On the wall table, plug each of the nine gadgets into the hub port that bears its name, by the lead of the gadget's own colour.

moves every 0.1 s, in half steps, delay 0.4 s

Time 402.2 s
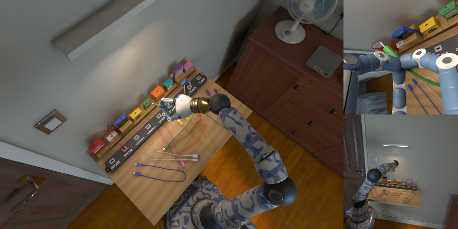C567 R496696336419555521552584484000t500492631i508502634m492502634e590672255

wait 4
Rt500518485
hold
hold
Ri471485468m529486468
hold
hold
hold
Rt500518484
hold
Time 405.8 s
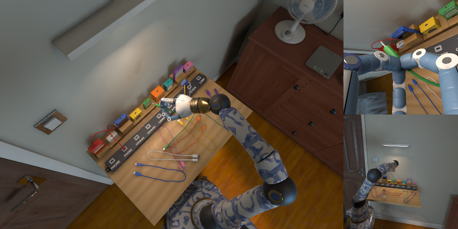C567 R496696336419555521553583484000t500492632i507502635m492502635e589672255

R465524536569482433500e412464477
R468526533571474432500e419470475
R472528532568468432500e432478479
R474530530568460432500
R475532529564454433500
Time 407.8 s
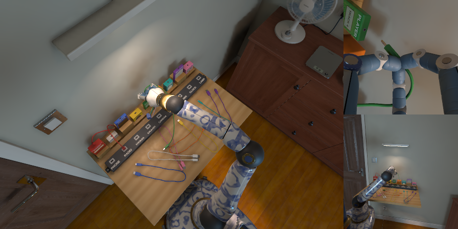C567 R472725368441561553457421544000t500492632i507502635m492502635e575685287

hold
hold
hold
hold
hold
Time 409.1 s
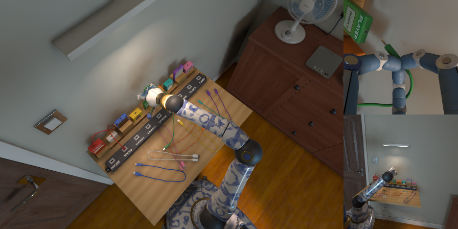C567 R472726368441562553456421543000t500492632i507502635m491501635e575686287

R499508507e497506506
R497504509e496506507
R499504507e497504506
R500504503e499502504
R500506500e499500501
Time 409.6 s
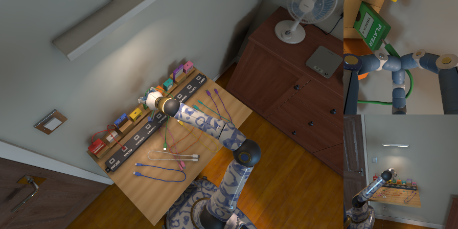C567 R473732367447565554449425541000t500492632i507503634m491501635e572684286

R500506497
R500508497
R500506500
hold
hold
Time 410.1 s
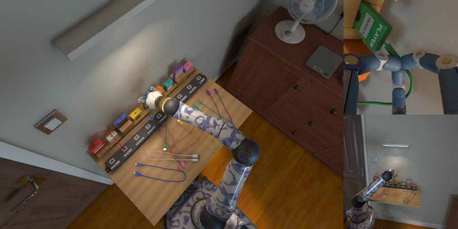C567 R473734368447565554449424541000t500492632i507503634m491501635e572684287

hold
hold
hold
hold
hold
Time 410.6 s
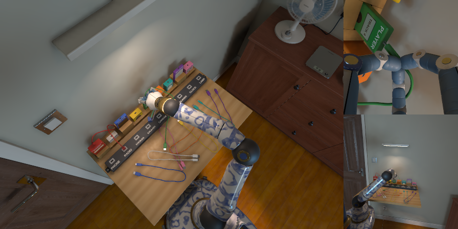C567 R473734368447565554449425541000t500493632i507503634m491501635e572684287

hold
hold
R497508500
R494518500
R494524500
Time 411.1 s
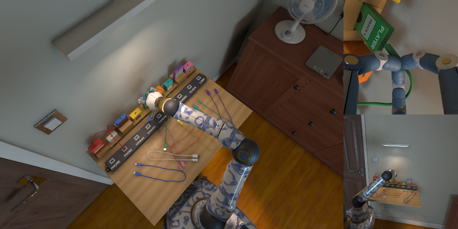C567 R473734368447565554449425541000t500493632i507503634m491501635e572684287

R497528500
Rm530486467
R500518503
R499518504
hold
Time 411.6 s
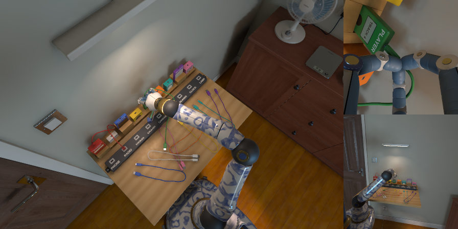C567 R472736368447565555449424541000t500494631i507504634m491502635e571684287

hold
R499506501
R499494501
R499492501
Rt500518484
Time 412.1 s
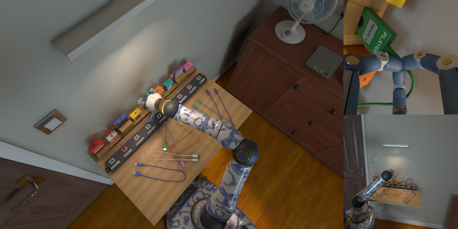C567 R473737368447564555449424540000t500494631i507504634m491502635e571684287

hold
Ri471484467
Ri472484468
R500502500t500509490i481489479m521491478e502504504
Rt500493498i501500493m502502492e502504504
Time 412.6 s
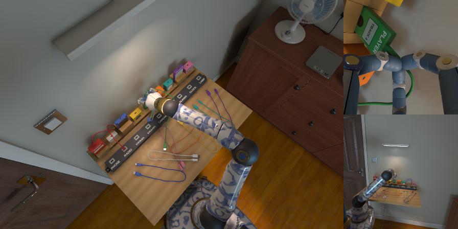C567 R472736368447565554449425541000t500493632i506504635m491502635e571684287

R500502500t500481502i516509498m486511497
R501498496t500480502i519512499m483513498
R516488477499502499500i519512501m482514501
R533480457490502499500i509506501m491506501
R547482434463508498500i502502501m498502501e541500481
R553496421433516494500e531516502
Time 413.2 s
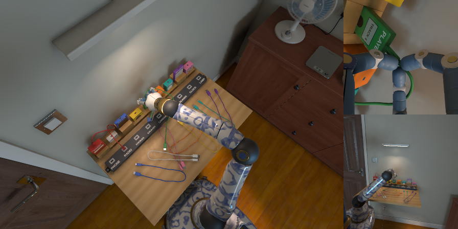C567 R472736368447565554449425541023t500478633i516509632m483508631e571684287

R549508417413524489500e503520520
R545516418406528482500e474518530
R536526424406530474500e450518541
R535534428409532465500e439522547
R532542429413534455500e432530551
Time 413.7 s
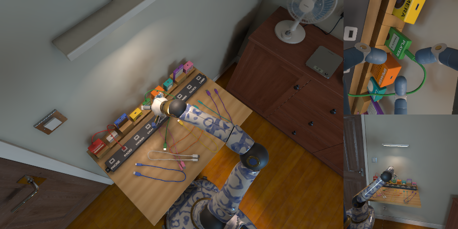C567 R484734350455584530454450573041t500472633i525514633m475514633e578684284

R531550433420534451500e433538550
R528558439432530449500e442542547
R523560450447522455500e454544539
R515556464462514467500e470538532
R508546480480506481500e483528520
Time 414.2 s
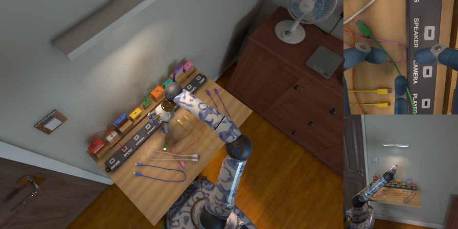C567 R494744330482593467479529593040t500472633i524514633m476514633e564690295

R503524491493502490500
R500508497
R500500500500500500500
hold
R498502496503500503500
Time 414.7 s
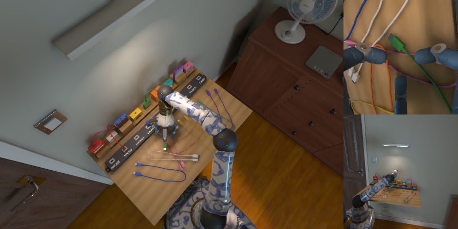C567 R498756321499582443501557582040t500472633i524514633m476514633e557698301

R483514478513504515500
R469526460523506528500
R478530465520506522500
R494528486
R511518500
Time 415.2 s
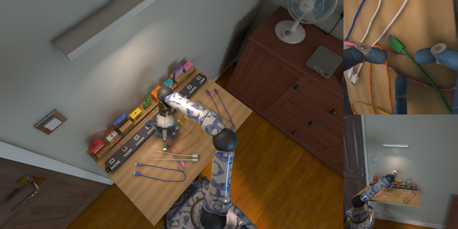C567 R496757319495584446500554584040t500472633i524514633m476514633e560696300

R525506499e524504498
R532500498
R534500499
R531498499
R524492498
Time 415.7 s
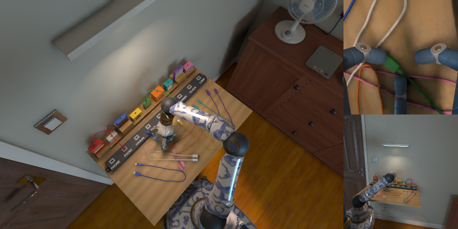C567 R495763315486587454497546589040t500472633i524514633m476514632e566693296

R506478500
R486470503500500497500
R475478520495500485500
R474494533492498473500
R481504526494498478500
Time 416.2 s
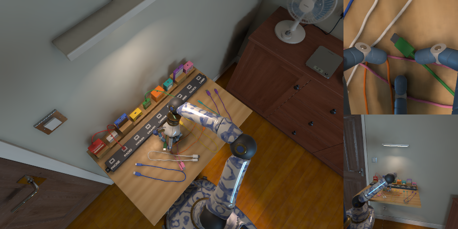C567 R502762315486587454497546589040t500472633i524514633m476514633e573692293

R493502510
hold
R500500500
R498502496503502500500
R498504470514504500500e519472474
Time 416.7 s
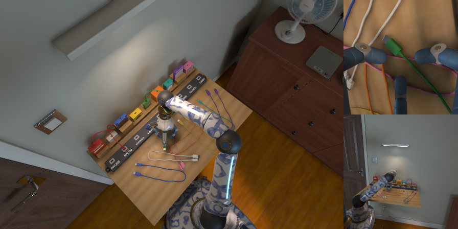C567 R498758320498587450503550587040t500472633i524514633m476514633e560693298

R496506444527506498500e530442446
R494510428535508498500
R494514431532510498500
R499522455520506500500
R500526486
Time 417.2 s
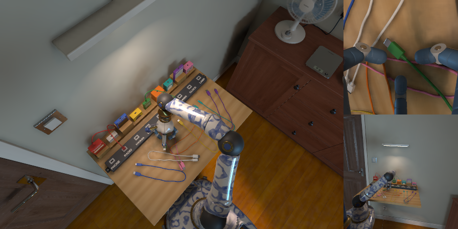C567 R497760314498591459506541591040t500472633i524514633m476514633e563688293

R502520518
R504508537500500500500
R504504548
R505502549m499505502e501524525
R504502548m499506503e502526527
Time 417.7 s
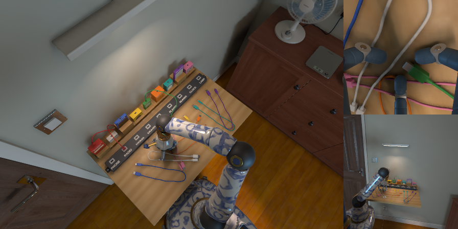C567 R497765306498596474510526596039t500472633i524514633m476511631e564679283

R504500545m499507503
R501484525m499508503
R502470504496500502500
R500468503472500503500
R502478513451500505500m499498499
